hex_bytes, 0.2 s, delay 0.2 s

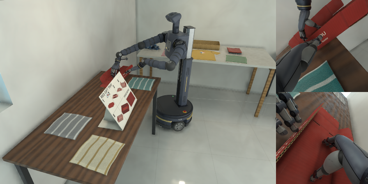R -247 908 1964, -2 100 -3, -35 -3 -94, 96, tips 15 -12 123, 21 106 124, 4 108 125, -12 106 121, -28 104 102. L -51 892 1905, -10 99 4, 93 11 -34, 27, tips 56 -104 74, 26 -140 101, 4 -151 105, -18 -144 97, -39 -120 88. Base. Camera 1703, -1 50 87, 100 1 0

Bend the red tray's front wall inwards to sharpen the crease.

8008008008008008001368008008008008008008008008008008008008008008008067B88177DC8027FFADF8008008008008008007FF7E57DA800800800800800800800800800
